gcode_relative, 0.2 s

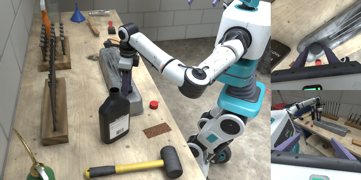R 295 -85 1224, 8 88 -48, 97 -17 -17, 128. L 391 491 989, 2 -2 -100, 37 -93 3, 62. Camera -52 1212 1623, 39 -69 -61, -86 -51 4

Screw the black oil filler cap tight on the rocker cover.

T2 G91 G1 X0.0 Y-0.7 Z-0.1 A-0.2 B-0.4 C-0.2 S61.9
